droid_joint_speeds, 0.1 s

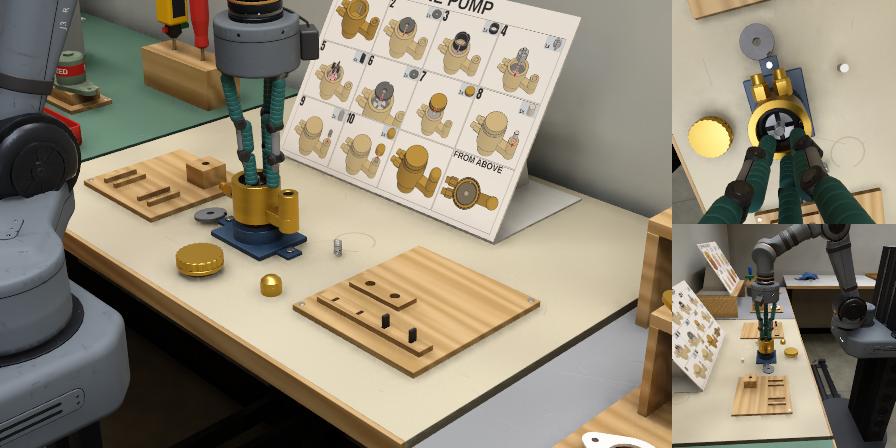R joints -52 54 12 109 -19 69 40, 471 108 98, 1 0 -100, 88 48 1, 20. Torso joints 631. Camera -300 -847 633, 61 65 -44, 73 -69 -1

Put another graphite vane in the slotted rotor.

[0.01, 0.06, -0.19, 0.11, 0.07, -0.08, -0.19, 0.84, 0.000]
